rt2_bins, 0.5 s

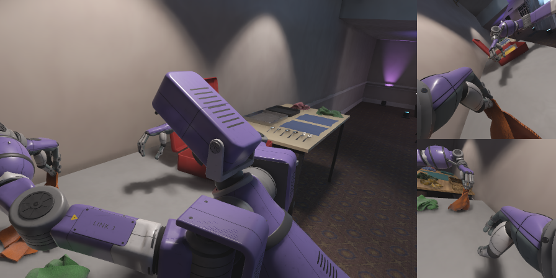R 549 -284 175, -1 39 -92, 80 56 23, 37, tips 15 21 124, 21 72 125, 4 73 126, -12 72 122. L 660 47 205, 2 -34 -94, -6 94 -34, 0, tips 15 -37 124, 22 -51 126, 5 -49 125, -13 -47 122. Base. Camera -57 602 604, 37 -88 -31, -91 -41 9

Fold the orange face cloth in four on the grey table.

0 123 129 123 165 148 90 158 128 128 128 128 128 128 128 128 128 128 128 128 118 117 169 111 127 124 255 128 128 128 128 128 128 128 128 128 128 128 128 128 128 128
